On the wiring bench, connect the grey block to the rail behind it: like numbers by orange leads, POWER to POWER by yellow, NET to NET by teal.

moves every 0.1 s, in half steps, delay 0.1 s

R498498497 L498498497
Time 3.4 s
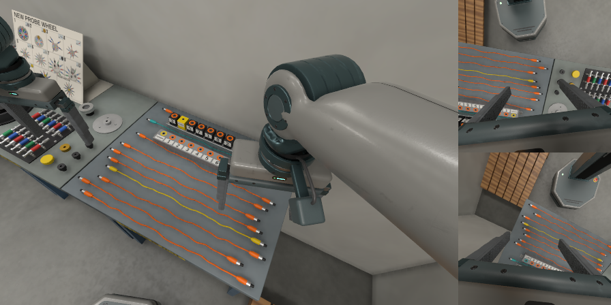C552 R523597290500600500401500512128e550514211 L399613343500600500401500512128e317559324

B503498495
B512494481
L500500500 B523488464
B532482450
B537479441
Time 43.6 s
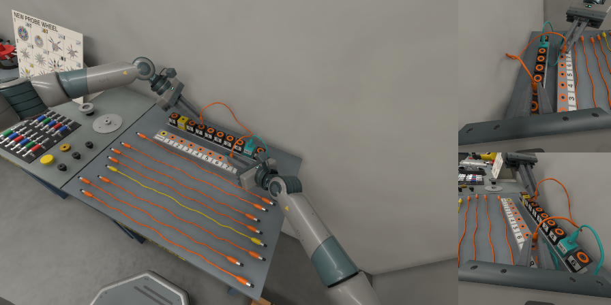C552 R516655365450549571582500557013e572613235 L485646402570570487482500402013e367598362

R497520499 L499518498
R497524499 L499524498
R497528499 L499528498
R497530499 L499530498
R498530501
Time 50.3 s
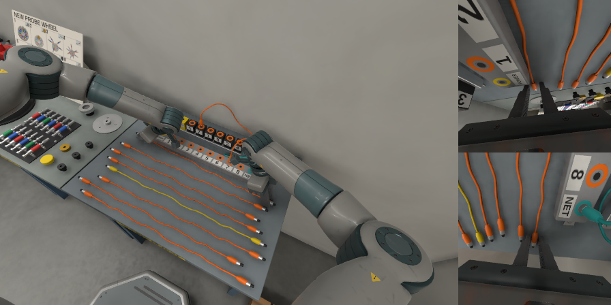C552 R550669328530594483548500588021e568586265 L422668397439571535451501413027e389578365

hold
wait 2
R499476498 L497476499
R497450499503500501500 L499450498
R497412504505502506500 L507412497497500493500
R496388506509502514500 L516388492495498485500e474416510
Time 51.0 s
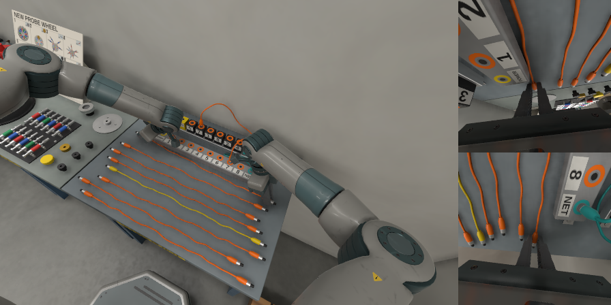C552 R550666328530594484548500588013e568584265 L422665397439571535451500413013e389577365

R496376511516504524500 L527374487490496474500e468396506
R495376518521504530500 L536374483488492466500e461398503
R496388524523504535500 L548386480486492460500
R494402529524504537500 L558404477484492457500
R492424539527504538500 L569426474482492458500
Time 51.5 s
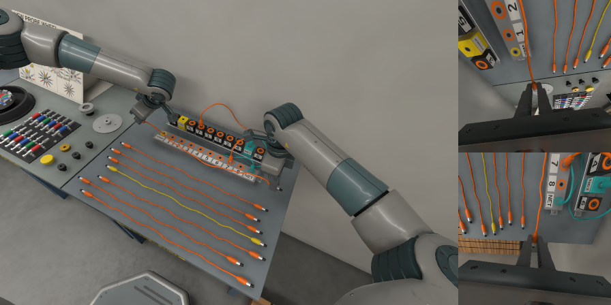C552 R550645330517598492550498586013e574574257 L427644395450581530453503412013e381557366

R491444546527504538500 L579448471482492458500
R492462553527504538500 L589468469484492457500
R492474557527504538500 L595482466485492454500
R491482560527506538500 L598490465485492454500
R491482562530506539500 L600490464483492455500e497538504
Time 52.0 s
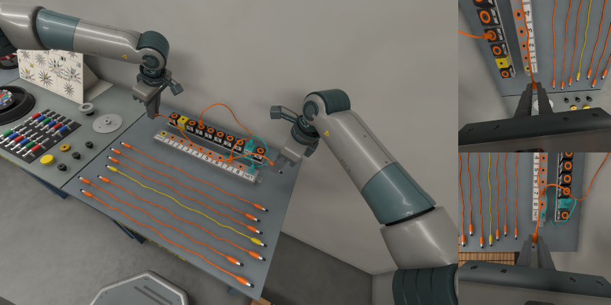C552 R548631341486598512554497584013e578574250 L446631389479597516461506408013e376554366

R491482562530506539500 L602490463483492455500
R491482562530504539500 L602490463483492455500
R491482562527504538500 L603488465485492454500
R491482562527504538500 L601488466484492452500
R493478561529506537500 L601486466484494452500
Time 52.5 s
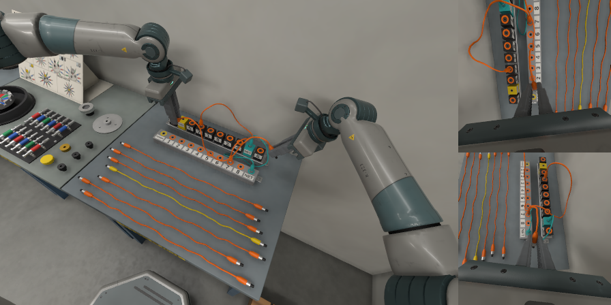C552 R547628354460586532557496582013e578581248 L468629382510599504469507405013e376561367

R492478559529506537500 L599486466484492452500
R494478558529506537500 L601484466485492454500
R494478558527506538500 L600486464483492455500
R493486554527504538500 L595494466485494454500
R493500550527504538500 L585510469486494456500
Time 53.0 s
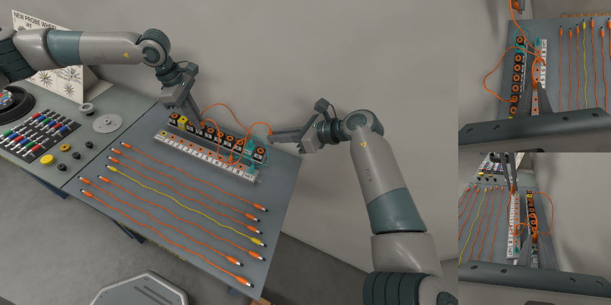C552 R546624365442567547561497579013e575590250 L487627376539592495475505403013e376570367

R491526537525506535500 L569542474487492458500
R491552524523506531500 L551574478487492462500
R490572511518504525500 L534594484490494469500e490600483
R491582504513502518500 L521600488492496477500
R492580502508502512500 L510592493496498486500
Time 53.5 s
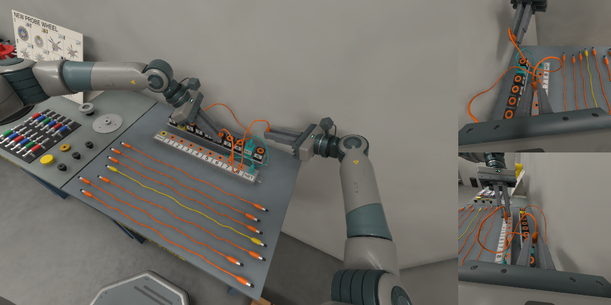C552 R545630374429539559564499577013e569605252 L504636370566574488481501402013e375588365

R496574500 L502582495
R497556499 L498560496
R496538497 L496540497
R496520497 L497520499
hold
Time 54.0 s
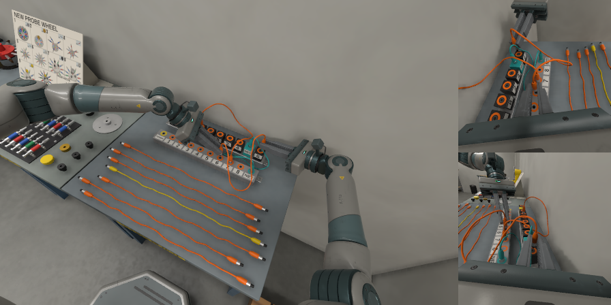C552 R544645375428533561565500576013e564614253 L506652369570570487482500402013e374599362

hold
hold
hold
hold
hold
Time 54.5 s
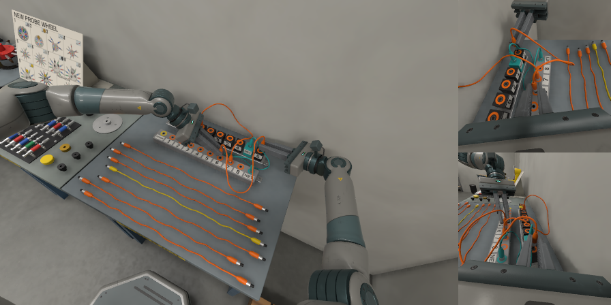C552 R544646375428533561565500576013e564614253 L506653369570570488482500402013e374600361

hold
L497498499
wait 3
R499502498 L496502500
R499506498 L495506498499500498500
R499514498 L496514497
R497518499501500497500 L497518499
R496520497 L499520498
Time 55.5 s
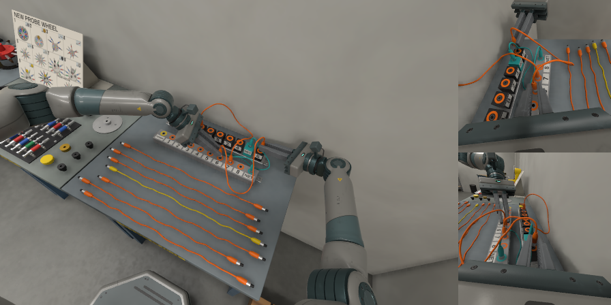C552 R544648375428533561565500576013e563615254 L505655369571570487482500402013e374601361

R501524497 L497522499
R499528498 L497526499
R499530498497500499500 L497528499
R499528498 L497526499
hold
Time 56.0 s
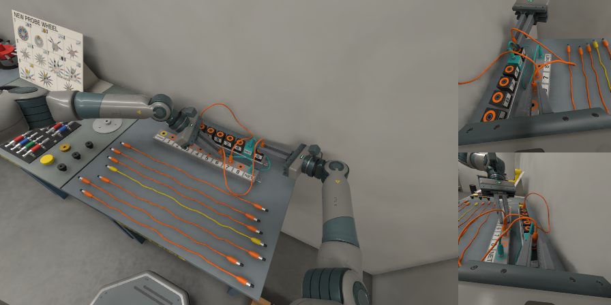C552 R544649375428532562565499576013e562616255 L505657369572568487482500402013e374603360

R499518498 L497518499
R499506498 L497508499
R499500498 L497498499
R499494498 L497492499
hold
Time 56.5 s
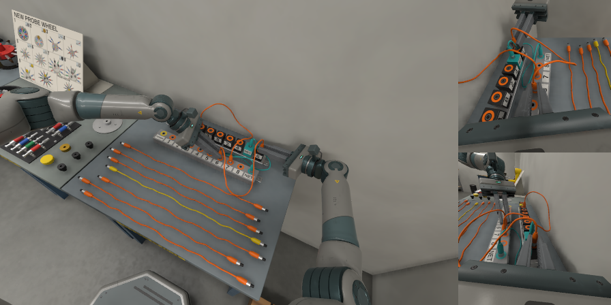C552 R544650375428533561564500577013e562616255 L505658369571569487482500402013e374604360

hold
hold
R501494497502500499510 L497492499502500499510
R501494497502500499509 L497492499502500499509
hold
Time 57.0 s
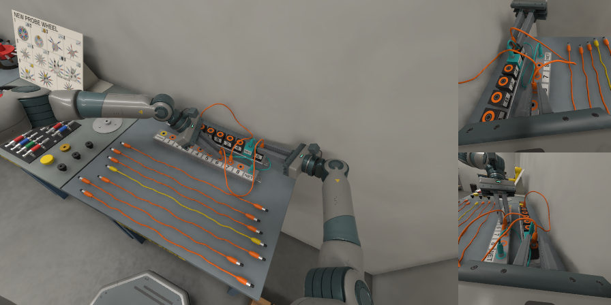C552 R544650375428533561564500577023e562616254 L506657369571570487482500402023e374603361

R496498497
R498496496 L496496500
R506482490 L489476501
R516462482499500498500 L478450501
R518434474494500492500 L464418504502500508500
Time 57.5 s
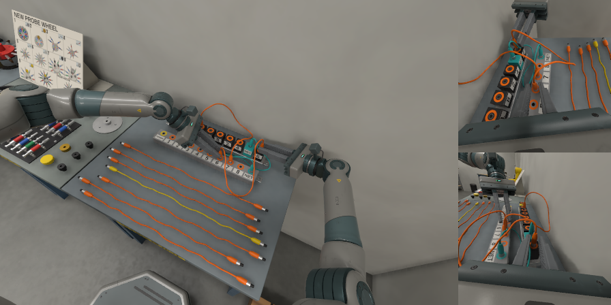C552 R545649374428533561564500577022e563615254 L505656369571570487482500402022e374602361

R511414468491498485500e546436472 L453394504505502515500
R499402470484498475500 L447378505507504525500
R487404468479496466500 L443378505508504531500e509380524
R483418468475496461500 L436392506511506537500
R483434464474496459505 L430412506512506539505
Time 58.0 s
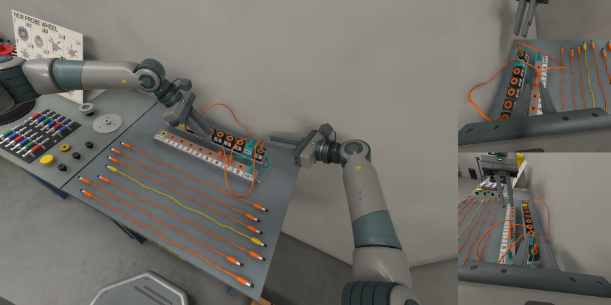C552 R546631368434550556563497578022e572602247 L495633371560579490481502402022e370585365

R485458459471496458500 L420442509513506541500
R487478453471496458500 L412470511513506541500
R491496449473496457500 L404492512512506541500
R494508445474496459500 L400506514512504539500
R496512444474494459500 L398512513512504539500
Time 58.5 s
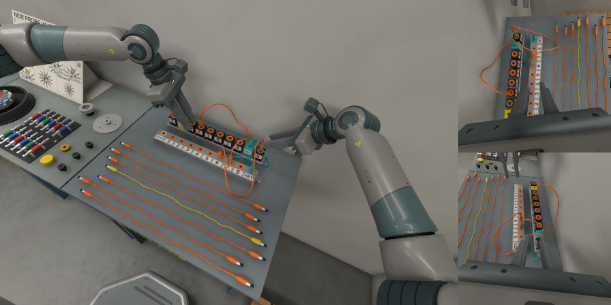C552 R544625359452577542560494580027e578585246 L478624373535594496476505403027e370567367

R495514443472494460500 L396514514513504541500
R496512444471496458500 L398514513513506541500
R495512443471496458500 L396514514511506541500
R497510442473496457500 L396512514513506541500
R497510442473496457500 L396510514513504541500e495476498
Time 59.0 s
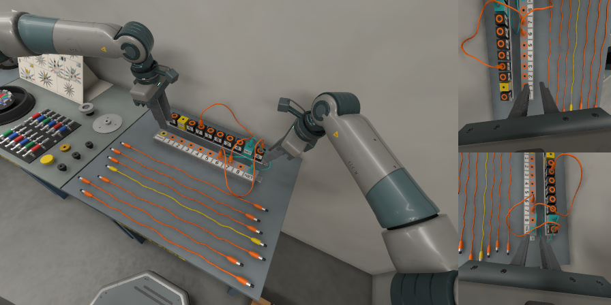C552 R543628349474593525556493583027e578576249 L459627376510599503471506404027e367560367

R498508444473496457500 L398510513513504541500e499476498
R498508444471496458500 L399510515512504539500e499478498
R497508442472496460500 L399510515512506539500
R497508442472496460500 L399510515512506539500
R499516445471496458500 L404518512513506541500
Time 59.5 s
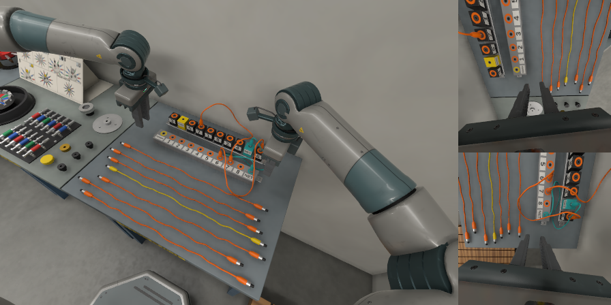C552 R543631337503600506551493586027e575569255 L438630379483598512466505406027e364555366

R498526450471496458500e468478559 L412530511513504541500e515490499
R497546455471496458500e461472567 L421550511513504541500e531494501
R496564460473496457500e453466573 L429566509512504539500e541510503
R495586465474496459500e441476585 L441588506512506539500e551538505
R497600470474496459500e435504588 L450602506512506539500e566560504
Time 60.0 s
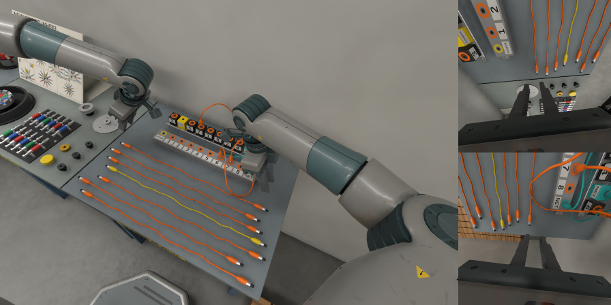C552 R542640326536592485546496589027e569564267 L418639382454586522461503408027e367554366

R499600478477496465500e435532584 L460602504512506534500
R498588481479496470500 L470590503511504528500
R498564486485498478500 L478566499508502521500
R497542488491498485500 L484542499504502514500
R497522493 L492522497503502507500
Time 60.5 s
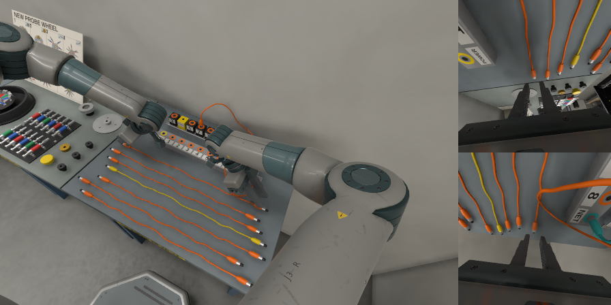C552 R542659322556578473544500590027e557569282 L411658383437572529458500409027e378567367

R498510496
L499502498
hold
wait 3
R499508498 L499508498
R499518498 L499518498
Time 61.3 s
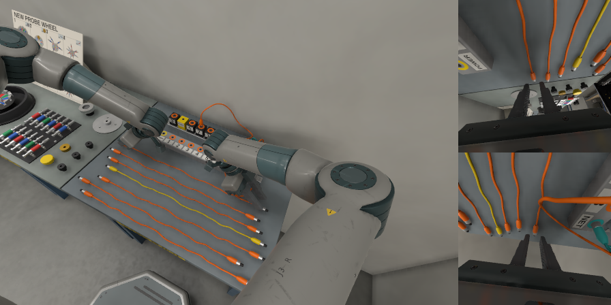C552 R542661322558577472543500590027e555571284 L410661383436571530458500409027e380569366

R498530496 L499530498500502500500
R498534496 L502536499
R498532496 L500532500
R499524498 L499524498
L499512498
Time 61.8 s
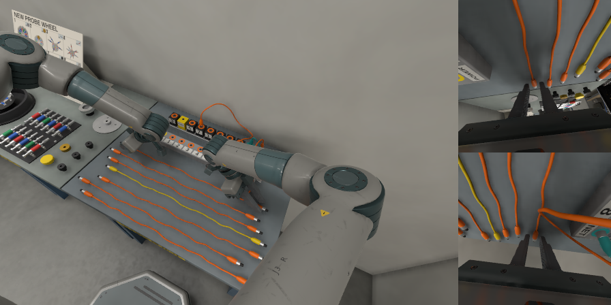C552 R542666322558577472543500590027e554575285 L410666383436571531457500410027e382573366

R499504498
hold
R499500498500500500473 L499500498499502498473
hold
hold
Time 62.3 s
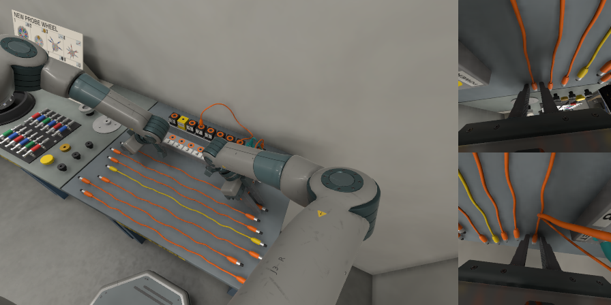C552 R542668322558577472543500590027e554576285 L410668383436571531457500410027e382574366

L497500499500500500500
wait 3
R499476498 L497476499
R499448498501500502500 L499448498
R495414503507504506500e511424495 L504414500498498492500
R490390507513508509500 L512390501495496485500
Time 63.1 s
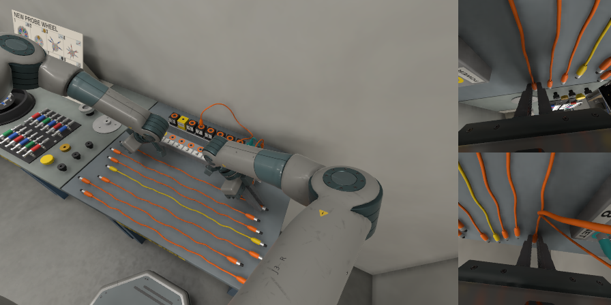C552 R542665322558577472543500590013e554574285 L410665384437571531456500410013e381572366

R483378510523514516500 L518380505493496475500
R476380516528518522500e536416454 L525380506489494468500
R474392524532520525500e535434452 L533390509487494462500
R468406531534520526500e531450454 L539402513486494460500
R464426537534520526500e526468461 L547422515486494460500
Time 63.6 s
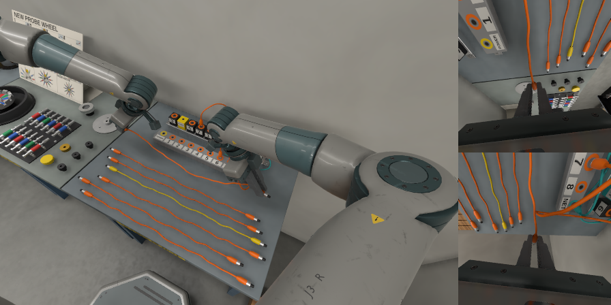C552 R538642325546587481552491585013e561556277 L415642385450583525459503409013e369556366

R458444542534520526500 L554440521487494459500
R454464548534520526500 L562460524487494459500
R450478554535520528500 L567474526487494459500
R450488557537520527500e514528487 L570484527487494459500
R450492557537520527500e514532487 L573486528489496459500
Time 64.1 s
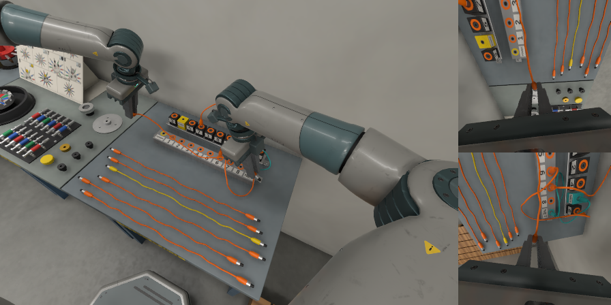C552 R530631334527596498566483573013e565552271 L426630389475596514464504407013e360552365

R450492557537520527500e511536490 L573486528488496457500
R448490558537520527500e509530491 L573486528488494457500
R448490558537520527500 L571484528487494458500
R449490560536520525500 L573482528487494459500
R450488559537518527500 L573482528487494459500
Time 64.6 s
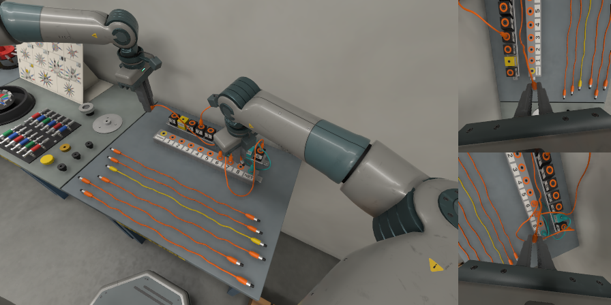C552 R519630347510597521580479557013e568557268 L442628396504600504469505405013e358556366

R450488559535518528500 L573480528489494459500
R450486559537518527500 L573482528489494459500
R450486557537520527500 L573480528488494457500
R450484557537520527500 L571480528487494458500
R451488556537520527500 L571480528487494458500
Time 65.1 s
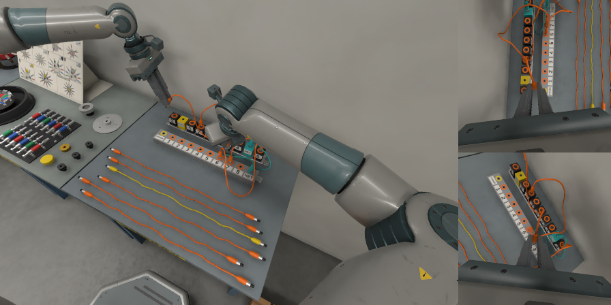C552 R509627360497589545590483540013e569565267 L457624402533594496475504403013e358563366

R453496555536520525500 L568488527487494459500e521544501
R457512549534518526500 L561502522490494460500e513548500
R461542538533518524500 L549526515491494462500e500564496
R468572526533516522500 L536552505490494465500
R474592515526514518500e489614481 L523574498491494471500
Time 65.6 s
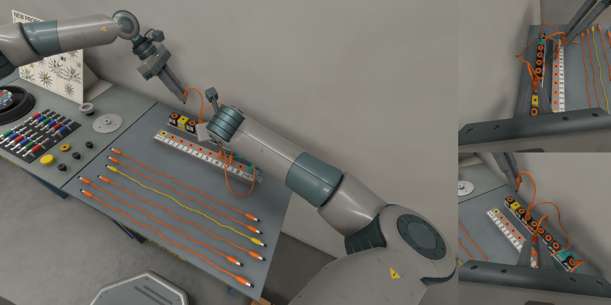C552 R499629371490574566597493523013e568578268 L471623407559580489479502402013e361572366

R481598507520510515500 L514584496493496477500
R490592502513506509500 L506582495
R495580498 L503574496498498492500
R499560498 L500556496
R501540497 L500538496
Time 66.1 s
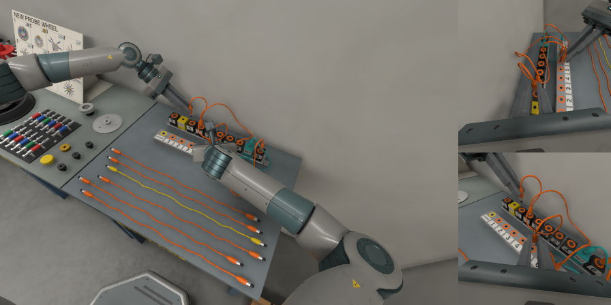C552 R496648374488564576599500515013e565599263 L474640407571570487482500402013e358588364

R501522497 L499518498
L499508498
hold
hold
hold
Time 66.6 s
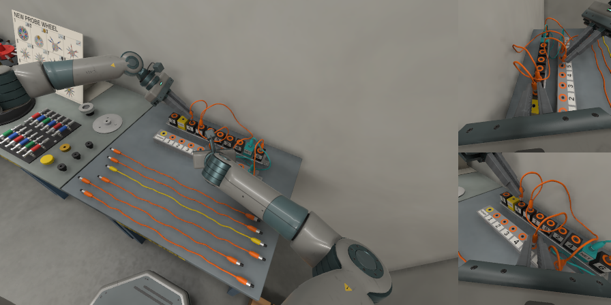C552 R496654374488563577599500515013e564603262 L474645407571569487483500402013e359591363

hold
hold
L503496496
R501496497
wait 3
R499502498 L498504496
R499508498e498498505 L498510496501502502500
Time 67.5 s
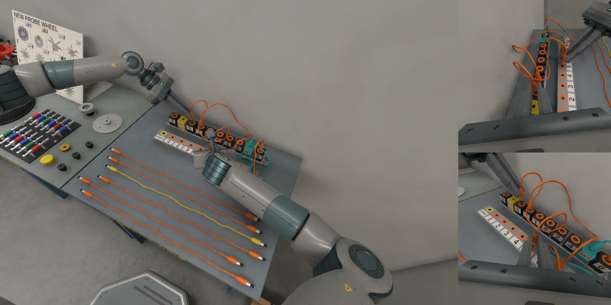C552 R496653374488563576599500515013e564603262 L475645407571569487483500402013e359591364

R499514498 L498516496
R499516498 L498518496
R499520498 L498520496
R500524496 L498522496
R501526497 L499526498
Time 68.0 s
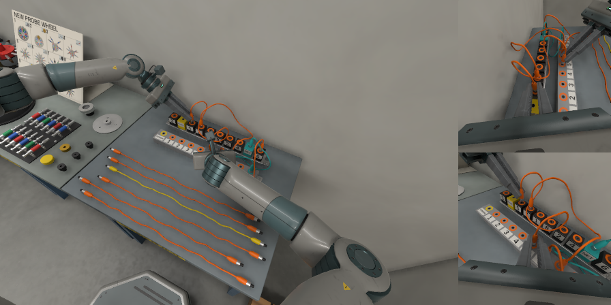C552 R496656374488563577599500515013e564604262 L475648407571570487482500402013e360592363

R501528497 L499528498
R501526497
hold
R501512497 L499514498
R501506497 L498506496
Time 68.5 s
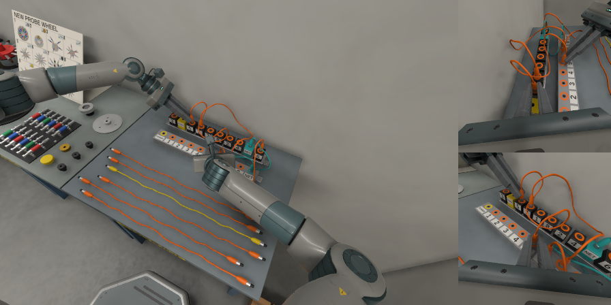C552 R496658374488561578599500515013e563606261 L475650407572569487482501402013e360594363

R501498497 L498498496
R501494497 L498494496
R501492497 L498492496
hold
hold
